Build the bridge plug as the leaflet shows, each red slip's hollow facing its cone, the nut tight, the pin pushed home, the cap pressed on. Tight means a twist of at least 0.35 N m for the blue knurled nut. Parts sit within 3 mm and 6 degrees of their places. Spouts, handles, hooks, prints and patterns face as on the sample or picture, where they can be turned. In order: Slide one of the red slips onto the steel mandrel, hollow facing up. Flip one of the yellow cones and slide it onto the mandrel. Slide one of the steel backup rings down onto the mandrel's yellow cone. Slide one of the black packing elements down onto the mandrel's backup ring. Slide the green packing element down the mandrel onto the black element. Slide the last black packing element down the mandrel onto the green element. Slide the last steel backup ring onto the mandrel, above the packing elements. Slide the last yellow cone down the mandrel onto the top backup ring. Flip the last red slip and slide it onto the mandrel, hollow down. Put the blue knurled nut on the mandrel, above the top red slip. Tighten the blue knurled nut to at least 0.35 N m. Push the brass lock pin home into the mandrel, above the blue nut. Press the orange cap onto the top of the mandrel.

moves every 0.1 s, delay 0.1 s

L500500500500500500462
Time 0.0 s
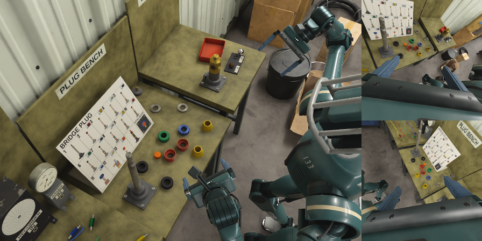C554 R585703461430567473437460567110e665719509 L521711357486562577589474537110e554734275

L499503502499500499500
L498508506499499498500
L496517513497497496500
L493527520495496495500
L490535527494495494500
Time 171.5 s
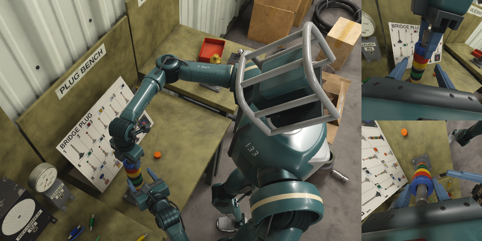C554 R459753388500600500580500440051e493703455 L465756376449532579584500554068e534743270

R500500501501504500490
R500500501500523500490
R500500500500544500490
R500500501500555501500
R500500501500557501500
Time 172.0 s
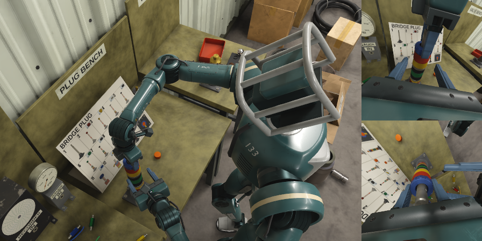C554 R459753388500600500549500413051e493703455 L465756376449532579584500554068e534743270

R499500501500558501500
R499500501501558501500
R499500501501558501500
R499500501501557501500e500497500
R499500502501557501500
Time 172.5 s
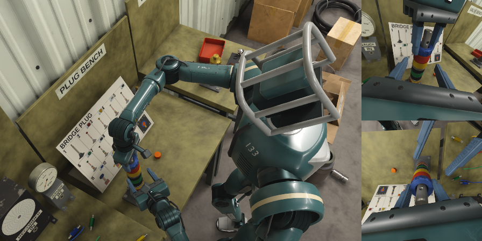C554 R459753388501600499450500413051e493704455 L465756376449532579584500554068e534743270

R500500502501557501500
R500500502501558501500
R500500502501558501500
R500500502501558501500
R500500502501557501500
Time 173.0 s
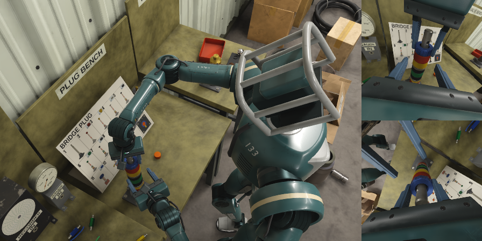C554 R459754387501600499400501499051e493704455 L465756376449532579584500554068e534743270

R500500502502557501500
R500500502502558501500
R501500502502558501500
R501500502502558501500
R501500502502557501500
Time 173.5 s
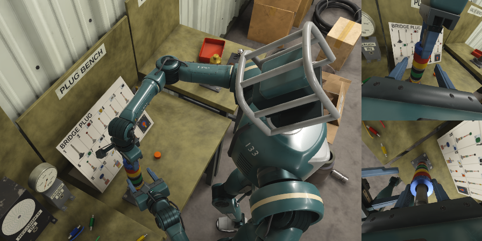C554 R459754387500600498448502585051e493705455 L465756376449532580584500554068e534743270

R501500502502557501500
R501500501502558500500
R501500501502558500500
R501500501501557500500
R501500501501554500500
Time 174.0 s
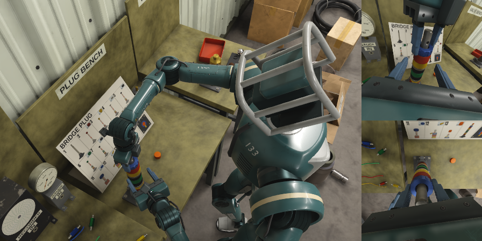C554 R459754388500600499546501589051e493706455 L465756376449532580584500554068e534743270

R501500501501535500500
R501500500501515500500
hold
hold
R500500500500502500500
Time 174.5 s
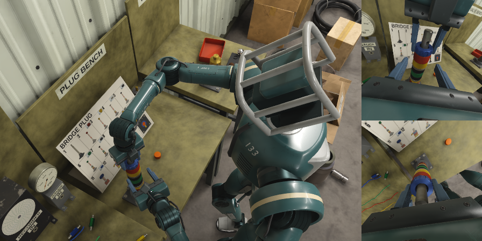C554 R459754388499600500576501565051e493706455 L465756376449532579584500554068e534743270

R500500501500500500511
hold
R500500500
hold
hold
hold
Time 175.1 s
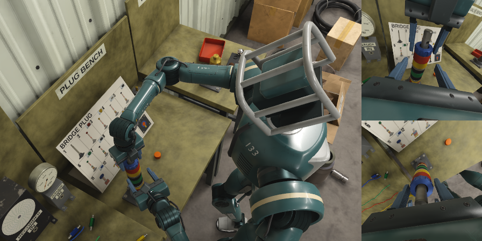C554 R459754388499600500576501565062e493706455 L465756376449532579584500554068e534743270

R500494500
R500486500
R500472500
R499463500500500500469
R498462501500498501500
R496468502500496501500
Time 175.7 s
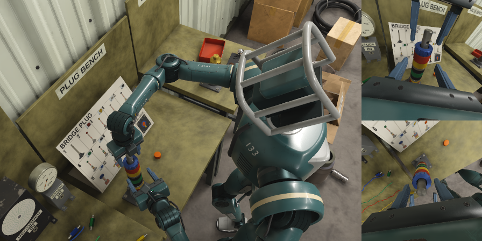C554 R459741388499600500576501565062e493699454 L465756376449532579584500554068e534743270

R490477506500492501500
R485485510501487501500
R481489514501484502500
R478489516501482502500
R478490518501481502500
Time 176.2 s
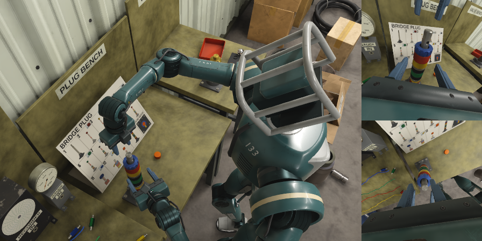C554 R452731393496600500561502579033e494694455 L465756376449532579584500554068e534743270

R481492520501480502500
R485496524502480502500
R488500529502481501500
R492504533503481500500
R495507536503481500500
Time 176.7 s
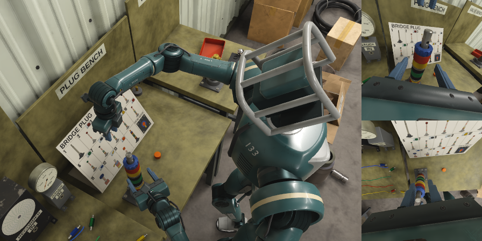C554 R444729405494600501529501596031e495693461 L465756376449532580584500554068e534743270

R498509539504480500500
R500511542504480500500
R502513545505481499500
R504515547505481499500
R506517548505481498500
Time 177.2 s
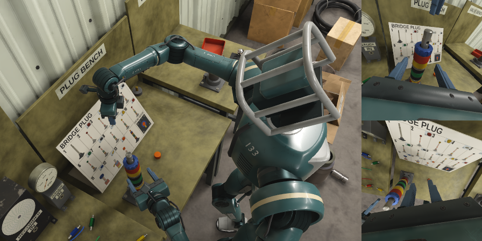C554 R443735427493600506494494600031e502696476 L465756376449532580584500554068e534743270

R507518549505481498500
R508518550505481498500
R508518550506481499500
R507519550506481499500
R507519550505481499500
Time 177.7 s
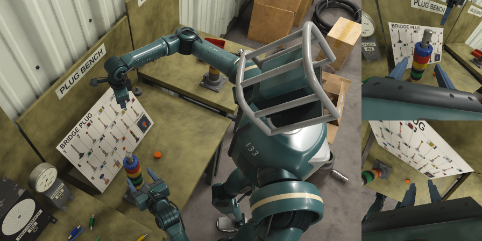C554 R447744453491599513461485591031e513700491 L465756376449532580584500554068e534743270

R507518550505481498500
R507519550506482498500
R506519548506482498500e523501519
R506518546505481499500
R505518542505481498500
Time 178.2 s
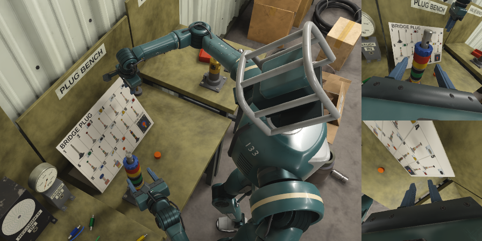C554 R450754479489598519433478571031e526702502 L465756376449532579584500554068e534743270

R504519539505481498500
R502520537505481497500
R502519536506481497500
R501519532506481497500
R500519529505481497500
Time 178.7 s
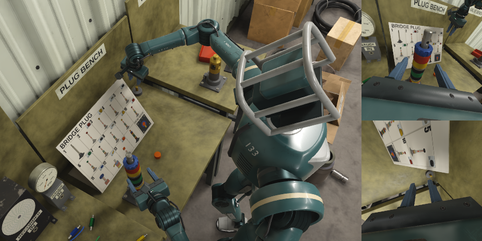C554 R452764499486596524412476542031e533705506 L465756376449532579584500554068e534743270

R499520527505481497500
R499520525505481497500
R498520522505482496500
R497520520506482496500
R496520518506482496500
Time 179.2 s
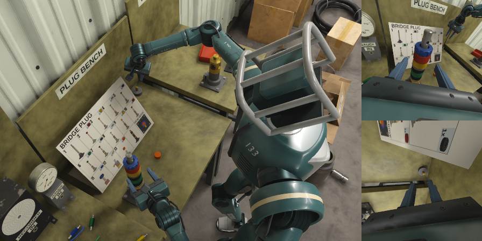C554 R451775512483595527402480508031e534708506 L465756376449532579584500554068e534743270

R496521516506481496500
R495520515505481496500
R495520515505482496500
R495520515506482496500
R495522514506482495500
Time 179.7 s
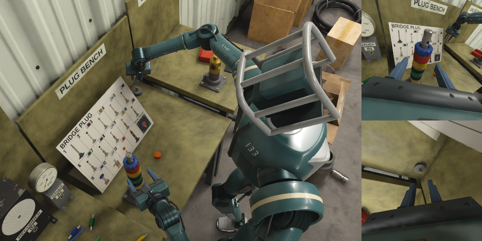C554 R449785521480593531404488474031e531711505 L465756376449532579584500554068e534743270

R495524515506482495500
R494528515505482496500
R494532515505485497500
R494534513504488497500
R495527508502493498500
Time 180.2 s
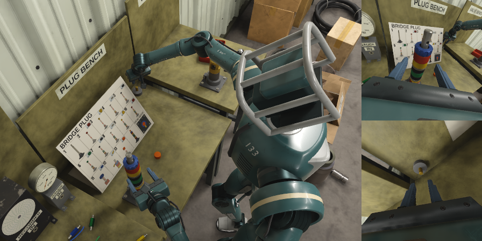C554 R446800528477592533416499446031e525719499 L465756376449532579584500554068e534743270

R497516504501497500500
R498507502
R499504501
hold
hold
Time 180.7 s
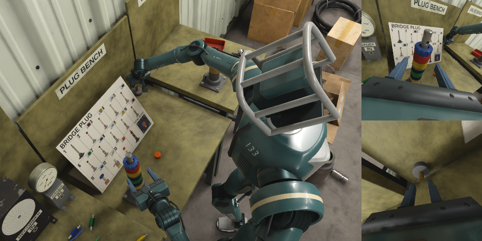C554 R445807530477591533419500442031e523722496 L465756376449532579584500554068e534743270

hold
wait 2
R500506500
R499511500
R498516500
R498517500
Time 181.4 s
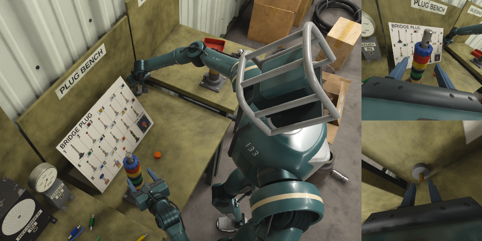C554 R445810530477591533418500442031e521725494 L465756376449532579584500554068e534743270

R498515501
R498512502
R499507501
hold
hold
